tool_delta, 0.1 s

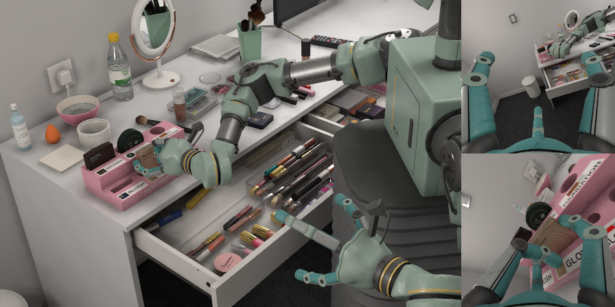R -259 861 1349, -73 15 67, 14 99 -7, 65, tips 0 28 103, 42 21 147, -41 21 147. L 85 695 811, -66 7 75, 72 -22 66, 142, tips 0 82 147, 71 -41 147, -71 -41 147. Base. Camera 953, -4 55 83, 100 6 0

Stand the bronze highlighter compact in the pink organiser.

R499507501500500500485t500500500i488497499m512497499 L500500500500500500500 B500500500
